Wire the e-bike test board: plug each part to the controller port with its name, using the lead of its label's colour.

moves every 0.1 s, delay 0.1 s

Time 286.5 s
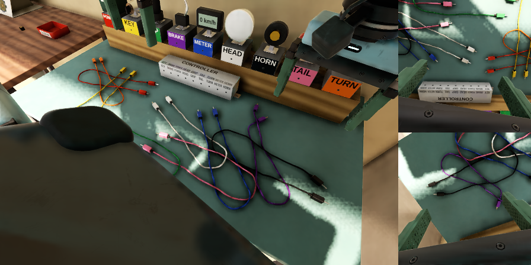C553 R550558303499600499425500566110e590516239 L466550356500600500425500566110e399505320 E541553

hold
B500501501
B499505503
B498511506
B497517509
B497522512
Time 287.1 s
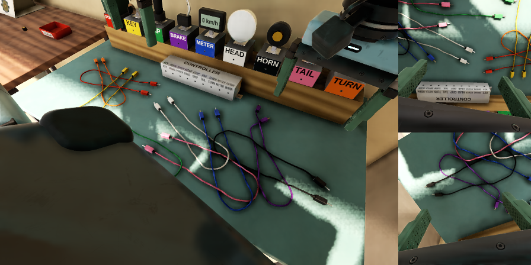C553 R550558303499600499425500566110e588516240 L466550356500600500425500566110e397505320 E541553

B496526514
B495530516
B494533518
B494534519
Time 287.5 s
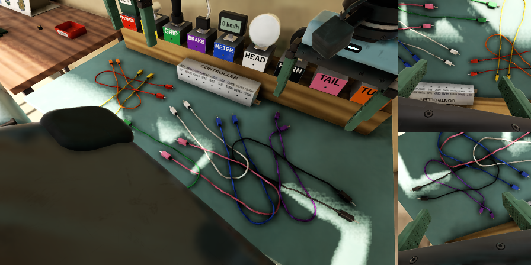C553 R550558303499600499425500566110e588516241 L466550356500600500425500566110e396505320 E541553

B494536520
B494537520
B494537520
B494535519
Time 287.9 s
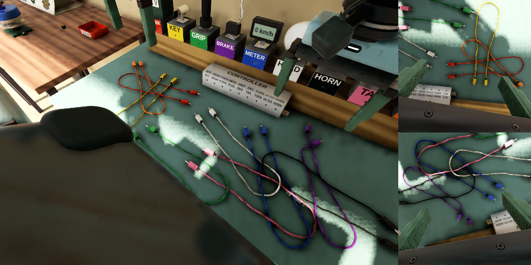C553 R550558303499600499425500566110e587516241 L466550356500600500425500566110e396505320 E541553

B495533518
B495531517
B495527515
B496523513
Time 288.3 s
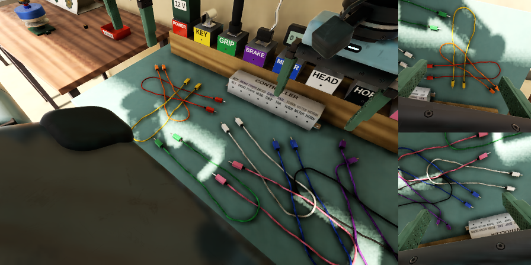C553 R550558303499600499425500566110e588516240 L466550356500600500425500566110e397505320 E541553

B497519510
B498514507
B499508505
hold
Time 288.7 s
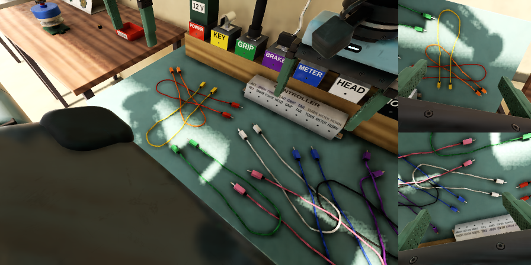C553 R550558303500600499425500566110e590516239 L467551356500600500425500566110e399505320 E541553

hold
hold
hold
hold
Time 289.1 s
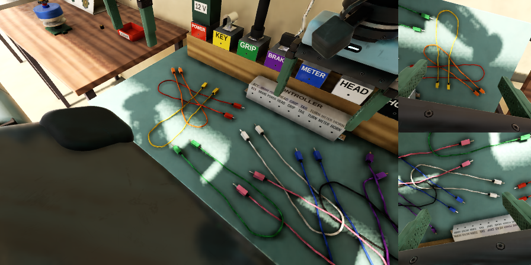C553 R550558303499600499425500566110e589516239 L466550356500600500425500566110e399505320 E541553

hold
L499500500
L498500501500499500500
L495501501
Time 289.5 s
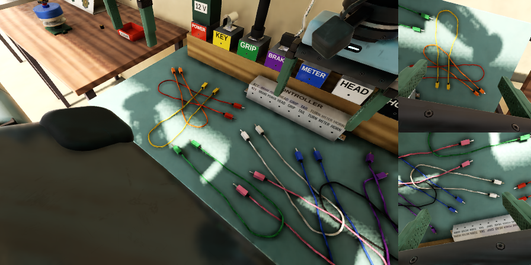C553 R550558303499600499425500566110e590516239 L466550356500600500425500566110e398505320 E541553

L493501502501498499500e493503496
L491501502502497499500e492503495
L490502503502497499500e491504495
L489503503501497499500e490507495
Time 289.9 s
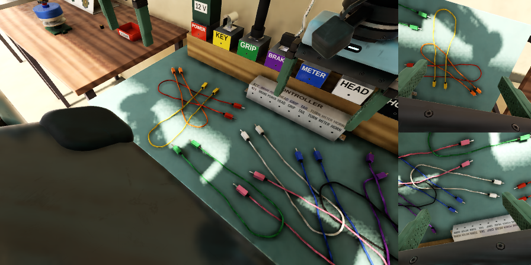C553 R550558303499600499425500566110e590516239 L463551357501600502422500563110e395507318 E541553

L487504503501496499500e489509495
L487505503502496498500e488510494
L487506503502496498500e487511494
L487508502501496498500e488513495
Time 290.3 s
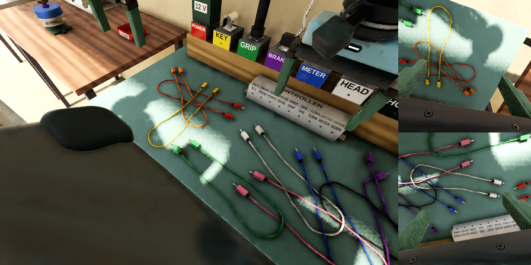C553 R550558303499600499425500566110e590516239 L458553358504600504419500559110e390511316 E541553

L489509502501496498500e488515495
L491510502501496498500e489516496
L493511501501497497500e490518497
L495512500501498497500e491519498
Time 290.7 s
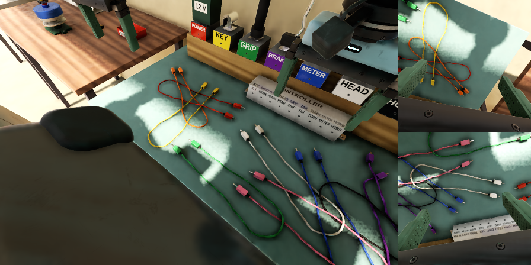C553 R550558303499600499425500566110e590516239 L453557359507600506416502554110e385519314 E541553

L498513500502498497500e493519499
L501512501502499497500e496518501
L505512500501500497500e497521503
L508512500501501497500e499522505
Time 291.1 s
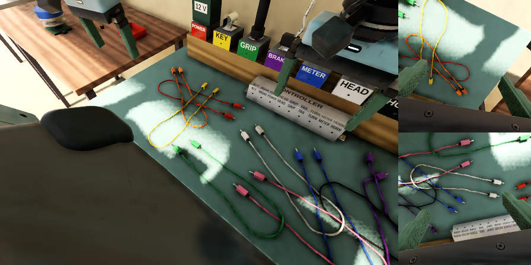C553 R550558303499600499425500566110e590516239 L453562359511599509415505552110e383527315 E541553

L510511499502501498500e501520506
L513509499502502498500e503517507
L515508499502502498500e505516509
L516507499503503498500e506513509
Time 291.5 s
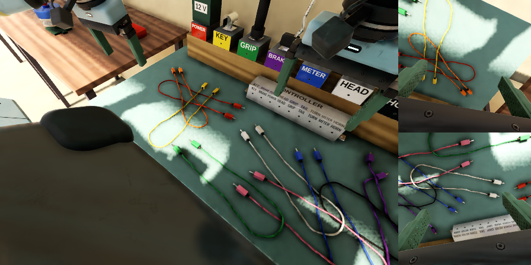C553 R550558303499600499425500566110e590516239 L457567359515598511416507554110e384535318 E541553

L517505499503504498500e507511508
L518503498503504498500
L518502498503503499500
L517500498504503499500e509507509
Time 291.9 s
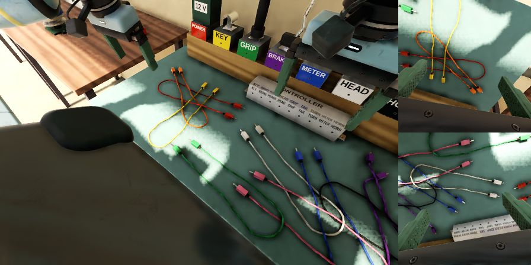C553 R550558303499600499425500566110e590516239 L465569358518597514419507559110e388539322 E541553

L516499498504504499500e508504509
Re499499500 L515499498504504500500e508500507
Re499500500 L514499499504503500500e508499507
L513498499503503500500e507501507
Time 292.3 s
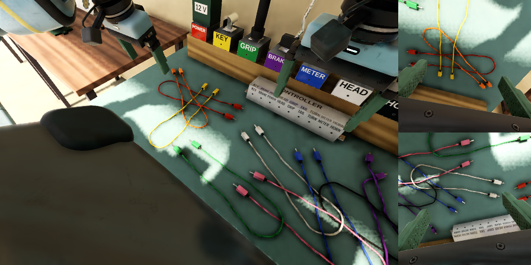C553 R550559303499600499425500566110e590516239 L472570358519596519423503563110e392541325 E541553

L511498498503503500500e507501506
L509498498503502500500e505500505
L507498499e504499504
L505499500501501500500e503500503
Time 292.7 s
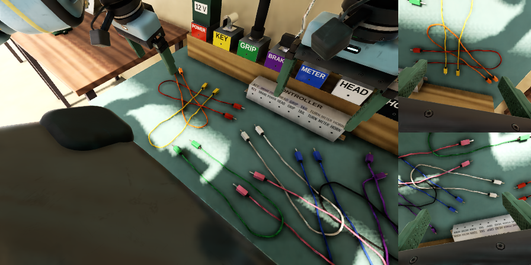C553 R550558303499600499425500566110e590516239 L476568357520595522425501566110e395541327 E541553

L503499500501501500500e500499502
hold
hold
hold
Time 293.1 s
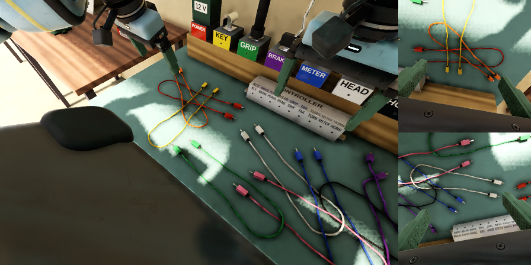C553 R550558303499600499425500566110e590516239 L477567357520595523426500567110e395540328 E541553

hold
R507501493501500499460
R515502485501500499460
R523503477502500499460
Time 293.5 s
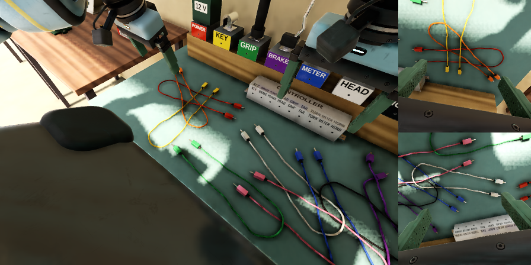C553 R553558300500600500425500566093e593516235 L477568357521595523425500567110e395540327 E541553

R528503472502500498460
R533503467502500498460
R535504465503500498463
R536505463503500497500e530503456
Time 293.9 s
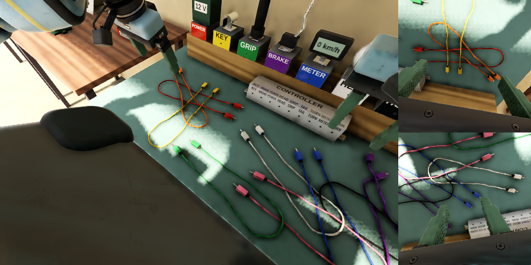C553 R566560286503600505425500566035e607518221 L477568357521595523426500567110e395540327 E541553

R536504464502500497500e525501456
R536503464502500497500
R536504463503500497500
R536505463503501497500
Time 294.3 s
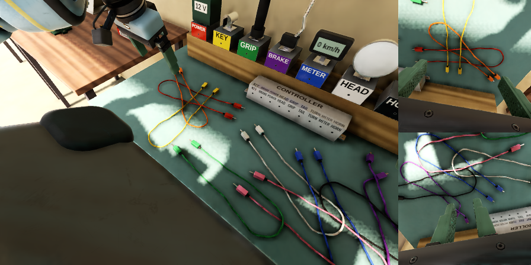C553 R581561270508599509425500566027e616520201 L477567357521595523426500567110e395540328 E541553

R536504463502501498500
R536504464502500497500
R536504464503500497500e507510447
R536504464503500497500e503509446
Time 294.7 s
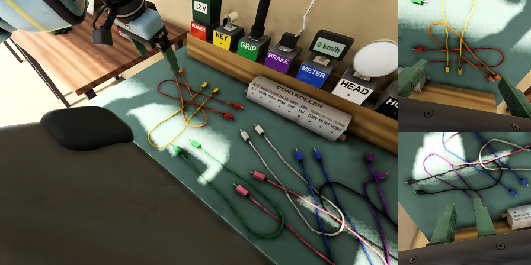C553 R596563254512598514425500567027e621525178 L477567357521595523426500567110e395540327 E541553

R536504464502500497500e500511447
R536504464502500497500e496512450
R536504464503500497500e493514449
R536504463503500498500e489514451
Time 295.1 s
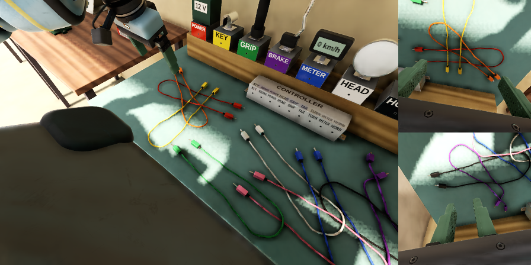C553 R612565239516597518425500566027e619531156 L477568357520595523425500567110e395540328 E541553

R536504464503500497500e486512454
R533505466502501497500
R529503470502501497500
R523503477502500498500
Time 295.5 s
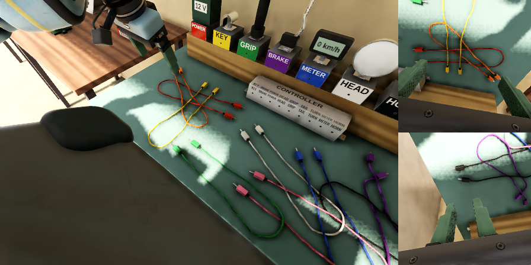C553 R624566226519596521426500567027e614534142 L477567357521595523425500567110e395540328 E541553

R516502484
R509501492
hold
R500500500
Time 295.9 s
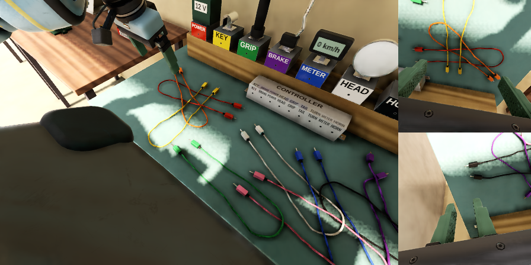C553 R630567220520595523425500567027e610537134 L477567357520595523425500567110e395540328 E541553

hold
E498500
E482503
E453509
E419515
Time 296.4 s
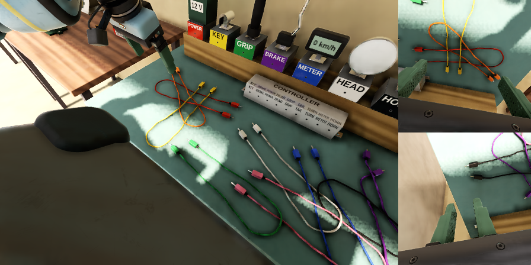C553 R630567228519595524421500562027e617537141 L469567355519595524421500562110e389540321 E537553

E392520
E381522
E389520
E414516
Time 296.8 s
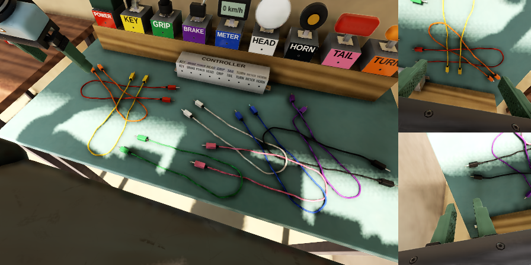C558 R617565288506595530402500519027e644535204 L416565328506595530402500519110e360538261 E510558

hold
hold
hold
hold
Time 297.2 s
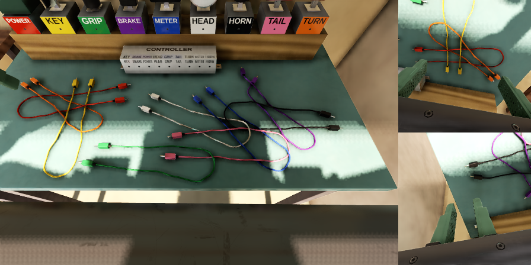C560 R605565308501595531400500502027e646534230 L400565312501595531400500502110e357537237 E500560

hold
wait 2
L509502503500499500460
L519505507500497500460
L529508510499495500460
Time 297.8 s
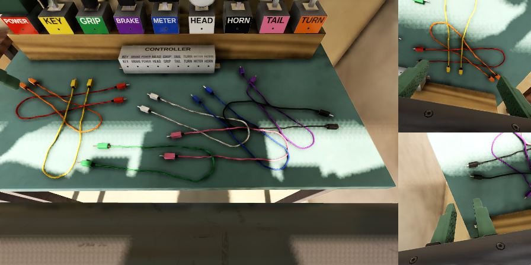C560 R605565308501595531400500502027e647534230 L404566314500595531400500500091e358538240 E500560

L537510513499493500460
L544512515500492500460
L546513516500492500464e522507547
L547513516500492499500e526505546
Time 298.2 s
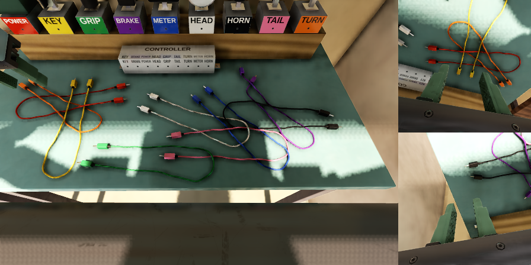C560 R605565308501595531400500502027e646534230 L422571319496595530401500489034e365542259 E500560

R500500500 L547512517500492499500
L548513517499492500500
L547513517499492500500
L548513516500492500500
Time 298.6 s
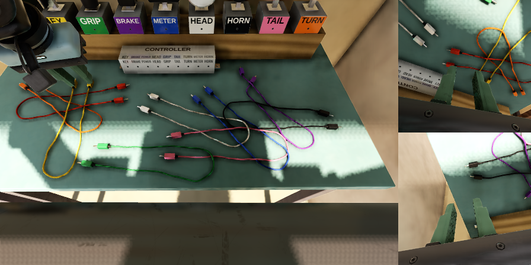C560 R605565308501595530400500502027e646534230 L442576327493596528403500477026e380545278 E500560

L548512516500492499500e539498534
L548513516500492499500e541492531
L547512517501492500500e543496528
L548512517501492500500e545501525
